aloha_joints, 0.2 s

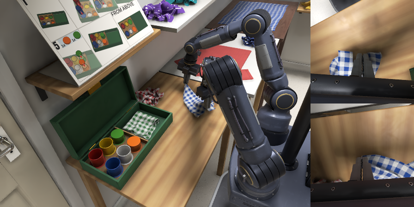R joints -23 31 -32 90 -4 52 -91, 529 -254 54, 16 0 -99, -99 4 -16, 2. L joints -38 40 16 96 -27 64 37, 349 -95 62, 2 0 -100, 51 86 1, 2. Torso joints 330. Base. Camera 93 744 802, 42 -65 -64, -87 -49 -8
[-0.664, 0.696, 0.284, 1.671, -0.464, 1.114, 0.645, 0.02, -0.396, 0.539, -0.563, 1.576, -0.067, 0.907, -1.595, 0.02, 0.330, 0.000, 0.000, 0.000]

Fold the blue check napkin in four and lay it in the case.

[-0.657, 0.639, 0.309, 1.717, -0.502, 1.118, 0.547, 0.03, -0.409, 0.491, -0.553, 1.571, -0.105, 1.000, -1.658, 0.04, 0.330, 0.000, 0.000, 0.000]
